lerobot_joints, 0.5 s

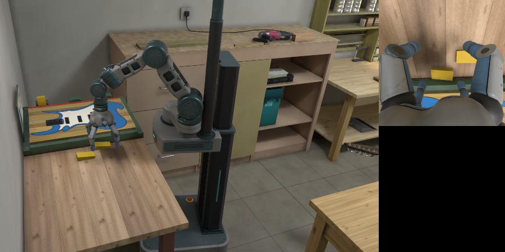R joints -102 111 28 104 -2 49 27, 411 113 895, 0 3 -100, 83 -56 -2, 130, tips 0 -75 158, 74 0 158, 0 75 158, -75 0 157. Torso joints 592. Base. Camera 283 1530 1770, -16 -86 -49, -99 16 6
{"j1.pos": -102.5, "j2.pos": 111.2, "j3.pos": 27.7, "j4.pos": 103.8, "j5.pos": -2.4, "j6.pos": 48.9, "j7.pos": 26.7, "grip.pos": 81, "thumb_x.pos": 0.0, "thumb_y.pos": -74.8, "thumb_z.pos": 157.7, "index_x.pos": 74.1, "index_y.pos": 0.0, "index_z.pos": 157.8, "middle_x.pos": 0.0, "middle_y.pos": 74.6, "middle_z.pos": 157.6, "ring_x.pos": -74.6, "ring_y.pos": 0.0, "ring_z.pos": 157.5, "t1.pos": 591.6, "forward.pos": 0.0, "left.pos": 0.0, "turn_left.pos": 0.0}

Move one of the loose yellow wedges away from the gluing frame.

{"j1.pos": -102.0, "j2.pos": 111.3, "j3.pos": 32.5, "j4.pos": 105.9, "j5.pos": -3.0, "j6.pos": 41.5, "j7.pos": 26.5, "grip.pos": 81, "thumb_x.pos": 0.0, "thumb_y.pos": -75.0, "thumb_z.pos": 157.6, "index_x.pos": 74.5, "index_y.pos": 0.0, "index_z.pos": 157.7, "middle_x.pos": 0.0, "middle_y.pos": 74.4, "middle_z.pos": 157.4, "ring_x.pos": -74.9, "ring_y.pos": 0.0, "ring_z.pos": 157.5, "t1.pos": 591.6, "forward.pos": 0.0, "left.pos": 0.0, "turn_left.pos": 0.0}
